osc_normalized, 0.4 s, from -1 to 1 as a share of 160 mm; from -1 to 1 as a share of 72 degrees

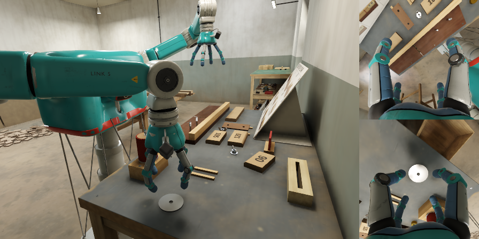R 480 -317 71, -1 1 -100, -96 29 1, 73, tips 0 -43 123, 43 0 123, 0 43 123, -43 0 123. L 420 241 291, -1 1 -100, 0 -100 -1, 126, tips 0 73 123, 73 0 123, 0 -73 123, -73 0 123. Base. Camera 660 -649 319, -38 87 -30, 92 38 -5

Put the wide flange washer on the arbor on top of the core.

[0.016, -0.006, -0.239, 0.000, 0.000, 0.000, -0.05, 0.000, 0.020, -0.003, -0.033, 0.000, -0.003, 0.000, -0.032, -0.003, 0.032, 0.000, -0.003, 0.000, 0.000, 0.000, 0.000, 0.000, 0.000, -1.00, 0.000, 0.000, 0.000, 0.000, 0.000, 0.000, 0.000, 0.000, 0.000, 0.000, 0.000, 0.000, 0.000, 0.000, 0.000]
